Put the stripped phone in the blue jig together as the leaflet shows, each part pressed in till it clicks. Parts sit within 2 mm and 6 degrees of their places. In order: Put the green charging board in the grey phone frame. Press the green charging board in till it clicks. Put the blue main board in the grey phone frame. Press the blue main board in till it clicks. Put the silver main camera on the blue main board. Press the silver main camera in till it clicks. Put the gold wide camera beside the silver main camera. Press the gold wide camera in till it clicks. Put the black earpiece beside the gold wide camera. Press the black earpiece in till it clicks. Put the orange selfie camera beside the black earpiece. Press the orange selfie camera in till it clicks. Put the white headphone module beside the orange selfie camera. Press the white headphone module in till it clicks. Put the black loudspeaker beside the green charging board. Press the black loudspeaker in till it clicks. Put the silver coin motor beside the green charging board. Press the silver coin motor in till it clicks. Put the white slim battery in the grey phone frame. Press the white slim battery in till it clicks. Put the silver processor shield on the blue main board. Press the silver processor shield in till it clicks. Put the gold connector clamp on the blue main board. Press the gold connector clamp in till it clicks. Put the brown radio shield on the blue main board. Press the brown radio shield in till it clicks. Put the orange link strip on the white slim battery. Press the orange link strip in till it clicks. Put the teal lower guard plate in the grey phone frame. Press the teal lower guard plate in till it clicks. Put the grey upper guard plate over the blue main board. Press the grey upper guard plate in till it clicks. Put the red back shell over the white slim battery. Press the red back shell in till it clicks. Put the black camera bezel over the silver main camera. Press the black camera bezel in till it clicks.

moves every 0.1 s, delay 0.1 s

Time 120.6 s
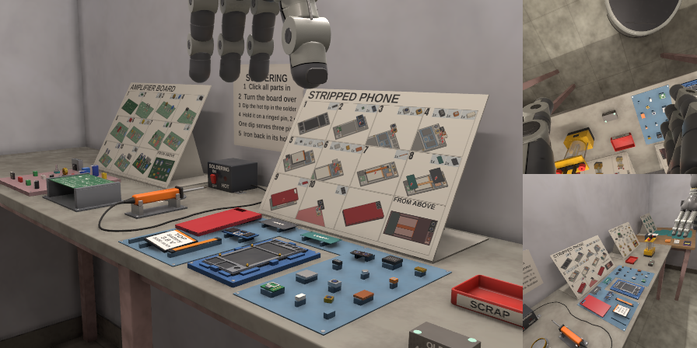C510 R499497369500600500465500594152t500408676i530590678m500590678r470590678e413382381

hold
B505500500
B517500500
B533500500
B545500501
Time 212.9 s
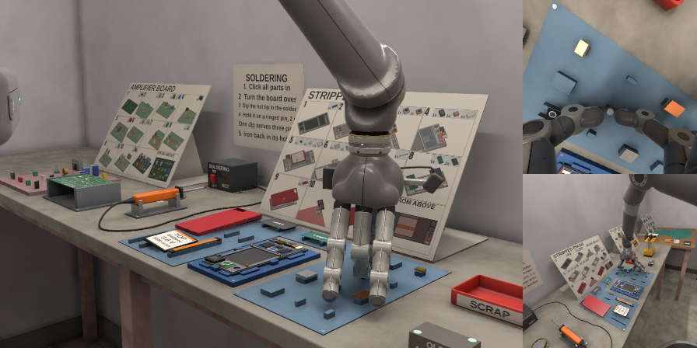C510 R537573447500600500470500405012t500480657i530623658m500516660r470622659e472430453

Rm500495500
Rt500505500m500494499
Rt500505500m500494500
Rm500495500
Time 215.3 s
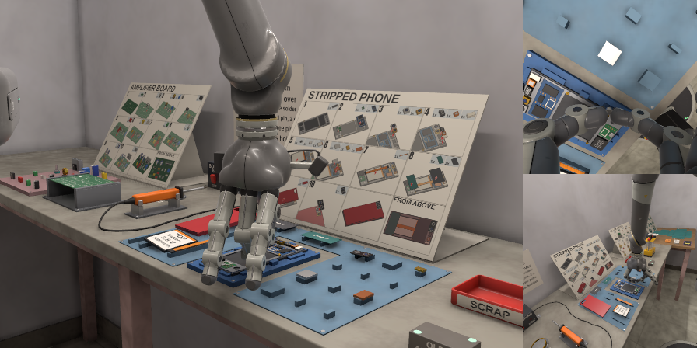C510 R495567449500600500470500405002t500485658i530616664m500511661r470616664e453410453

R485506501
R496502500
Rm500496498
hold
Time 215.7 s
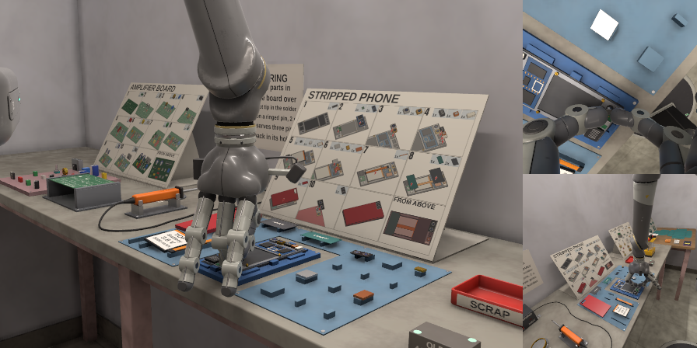C510 R490570449500600500470500405002t500485658i530616664m500511661r470616664e453409453

R500501500
R500503500500499500500
R500505499
R500504499500499500500
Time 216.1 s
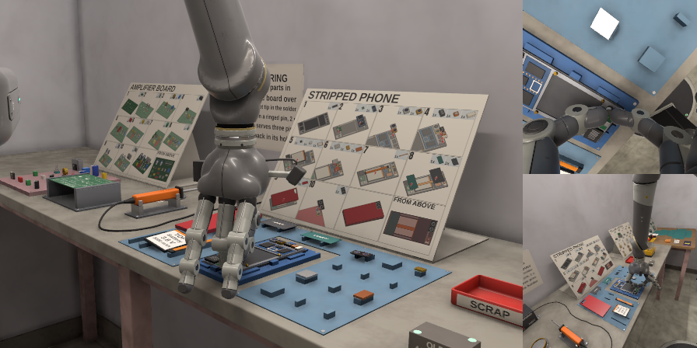C510 R490571449500600500471500404002t500485658i530616664m500511661r470616664e453409453

R500502500t500501499m500497498
Rt500501500m500499500
Rt500499500m500501500
Rt500498500m500502500
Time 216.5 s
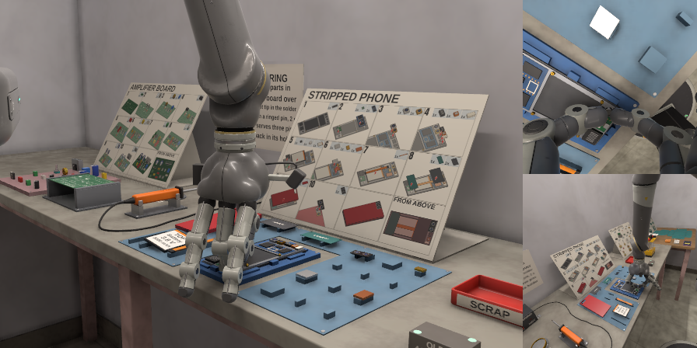C510 R490571449500600500472500404002t500485658i530616664m500511661r470616664e454410453

R500500500t500496500m500504500
Ri500503498m500506500r500503498
Ri500506496r500506496
Ri500507495r500506495
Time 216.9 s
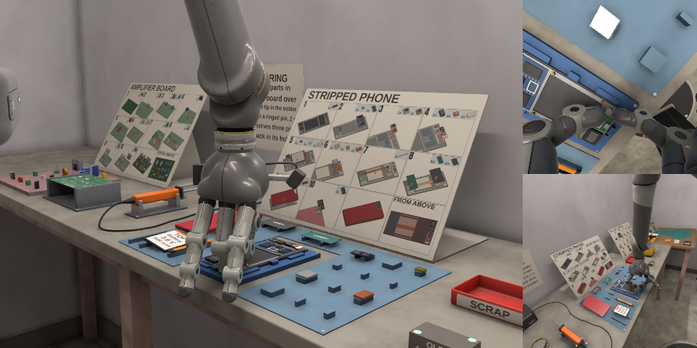C510 R490571449500600500472500404010t500482658i530617663m500515661r470618663e454410453

Ri500505496r500504496
R500495500r500504496
R500491499i500502498m500500499r500503497
R497494492495500502500r500503497
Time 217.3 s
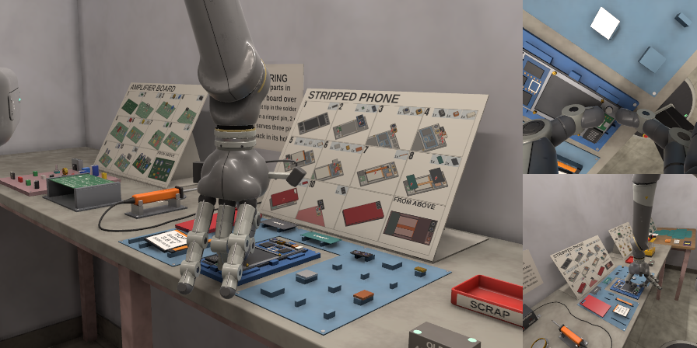C510 R490571449500600500472500404013t500481658i530623658m500517661r470620661e454410453

R496500485490500503500r500503497
R497506491492500502500i500502498r500503497
R499509497i500503497r500506494
R501511498
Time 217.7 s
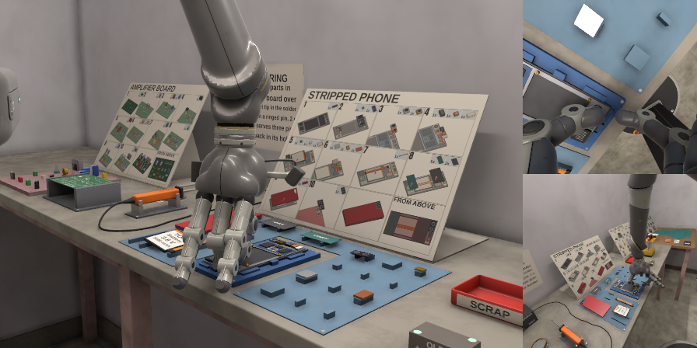C510 R488571445497599490472490405012t500481658i530622659m500517660r470618663e448413460

R500512498t500500501
R500511497
Rt500498504
Rt500497506
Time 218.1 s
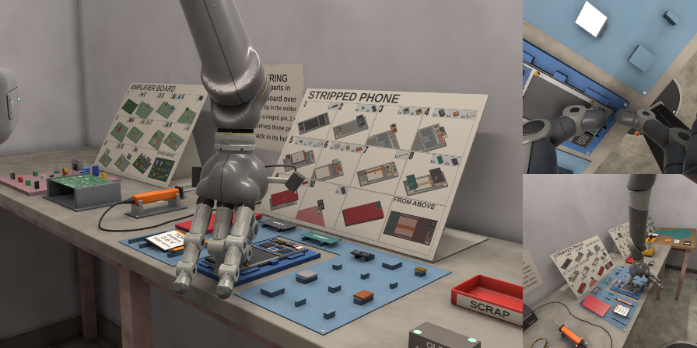C510 R488572446497600491472491404010t500483653i530622659m500517660r470619662e449414460

Rt500497507
R500506495t500490508m500506500
R500498495t500478508m500514500
R499489496498499501500t500467511m500521507
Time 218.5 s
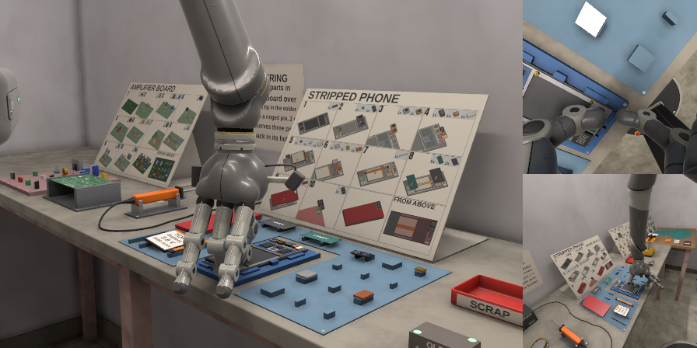C510 R488572446497600491472491404014t500482655i530622659m500519660r470619662e449414460

R497488502499492501500t500459515m500520513
R493491506500483502500t500474512m500515512
R490493510501475502500t500495506
R488494512502470502500t500504502
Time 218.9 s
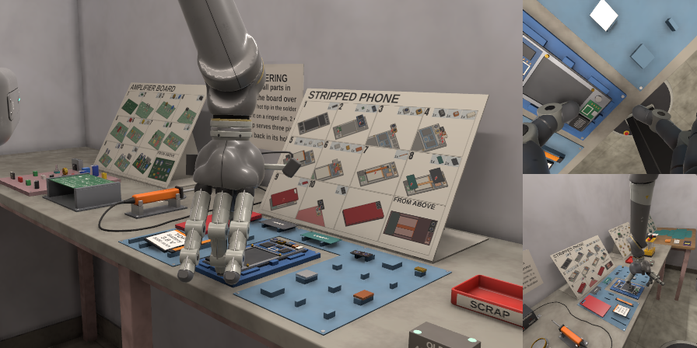C510 R486567447497600491490490401074t500445671i530622659m500542672r470619662e446410459

R484495515502465503500t500510500
R481495516502462503500
R479497519503458503500t500504498
R479497520503456503500t500502499
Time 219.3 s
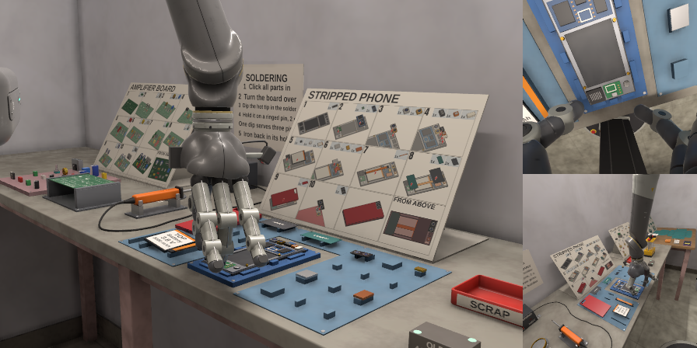C510 R479565454498600493545494411067t500453672i530622659m500544673r470619662e444405455

R479498519503454503500
R479498520503454502500
R479499520502455501500
R479500519502455501500
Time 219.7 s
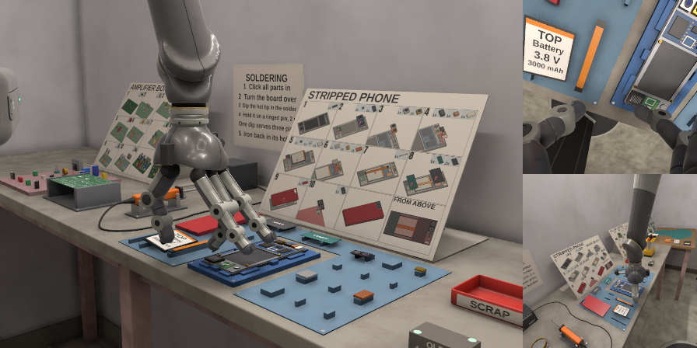C510 R470564463499600496593499462066t500455671i530622659m500544673r470619662e443401451

R480502518502457501500
R481502517502461501500
R483503515502465501500
R485504513502469501500
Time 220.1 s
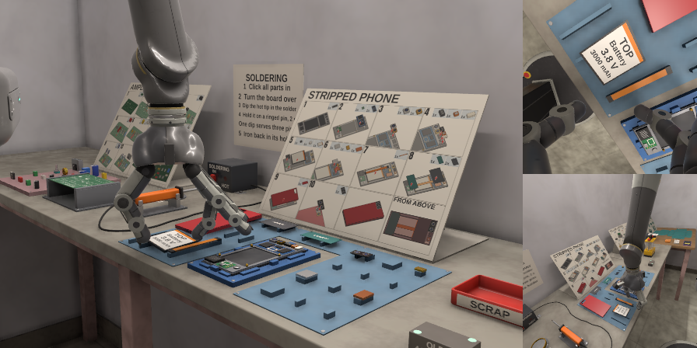C510 R461565471500600498597500526066t500455671i530622659m500544673r470619662e442401451

R489505510501479500500
R493506507501490500500
R496504504
R499501501500500500500
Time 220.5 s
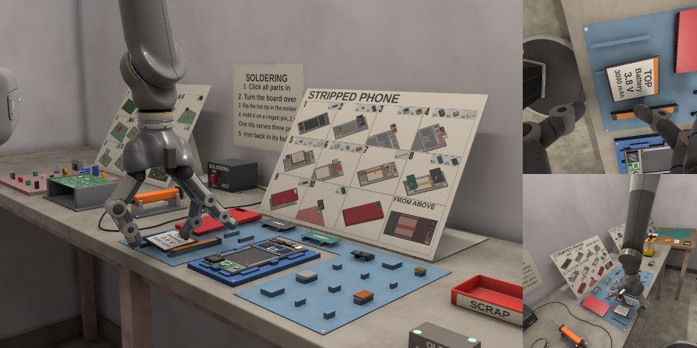C510 R457567475500600500586500552066t500455671i530622659m500544673r470619662e442402453

hold
hold
R500505499500500500500
R501510499500499500500
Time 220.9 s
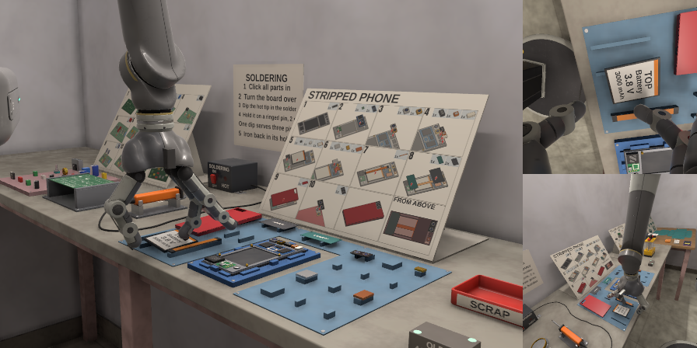C510 R457567475501600500586500552066t500455671i530622659m500544673r470619662e441403454

R501509500
R500506501
R498503502
R496501504
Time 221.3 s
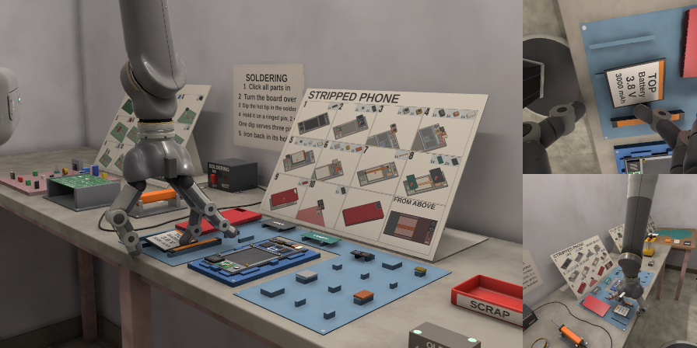C510 R457571475500600500585500552066t500455671i530622659m500544673r470619662e443405456

R495499505
R495499504
R496500504
R496500504
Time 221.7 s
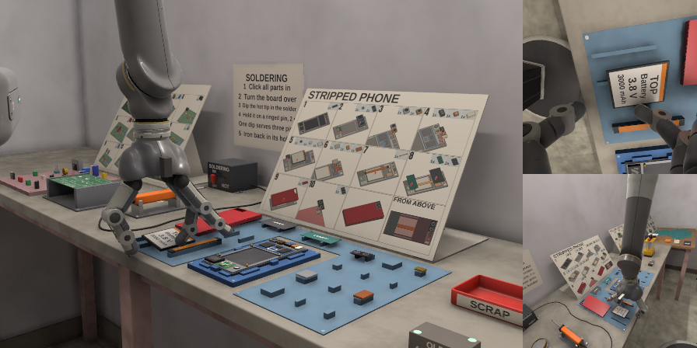C510 R455571477501600500585500552066t500455671i530622659m500544673r470619662e441406457

R496500504
R496500503
R497500503
R497500503
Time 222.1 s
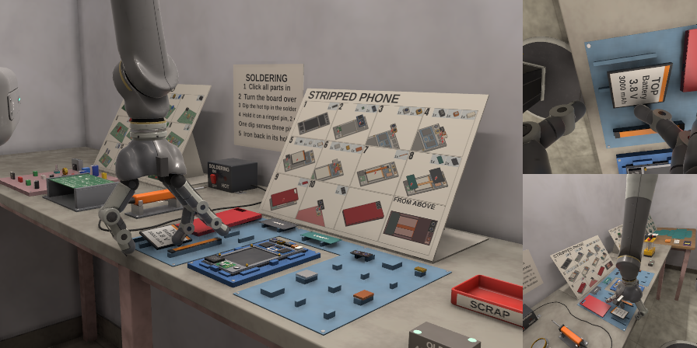C510 R453571478501600500585500552066t500455671i530622659m500544673r470619662e440406458

hold
hold
R500498499
R501496499t500502496i500502498m500495494
